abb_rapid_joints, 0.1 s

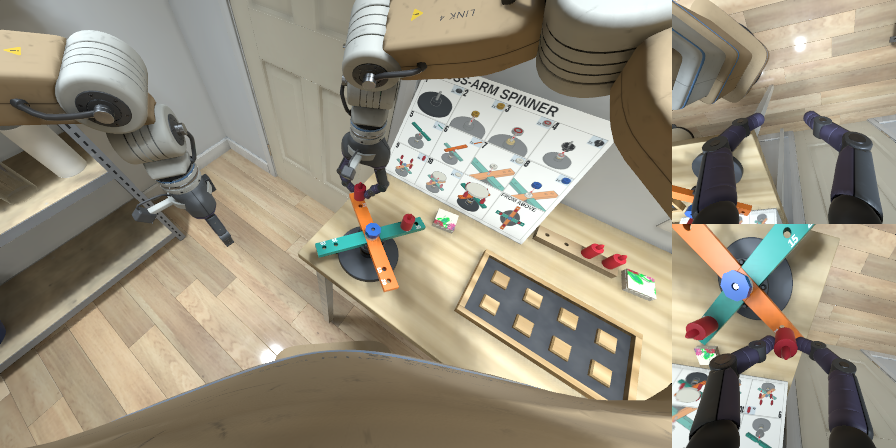R joints 108 -6 -123 67 -63 29 107, 451 -81 150, 0 -1 -100, 53 85 -1, 20, tips 0 -17 145, 0 19 146. L joints 105 27 -113 105 -71 8 27, 380 220 131, 0 0 -100, 77 64 0, 46, tips 0 31 146, 0 -31 147. Torso joints 530. Base. Camera 90 -3 586, 54 -4 -84, -6 -100 0
T_ROB_R: MoveAbsJ [108.0,-6.3,-123.5,66.9,-63.5,29.0,107.3], vmax, fine, tool0;
T_ROB_R: g_MoveTo 19.7;
T_ROB_R: Set_thumb [0.0,-16.9,145.5];
T_ROB_R: Set_index [0.0,19.4,145.9];
T_ROB_L: MoveAbsJ [104.8,27.2,-112.8,105.4,-71.2,7.6,26.8], vmax, fine, tool0;
T_ROB_L: g_MoveTo 46.0;
T_ROB_L: Set_thumb [0.0,31.4,145.9];
T_ROB_L: Set_index [0.0,-31.2,146.9];
Set_torso [530.3];
Set_base [0.0,0.0,0.0];

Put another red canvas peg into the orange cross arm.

T_ROB_R: MoveAbsJ [106.6,-6.1,-123.5,67.2,-62.7,27.2,107.6], vmax, fine, tool0;
T_ROB_R: g_MoveTo 4.8;
T_ROB_R: Set_thumb [0.0,-1.3,138.7];
T_ROB_R: Set_index [0.0,-3.4,136.5];
T_ROB_L: MoveAbsJ [104.8,27.3,-112.8,105.4,-71.1,7.6,26.7], vmax, fine, tool0;
T_ROB_L: g_MoveTo 46.5;
T_ROB_L: Set_thumb [0.0,31.3,145.9];
T_ROB_L: Set_index [0.0,-31.9,146.7];
Set_base [0.0,0.1,0.0];
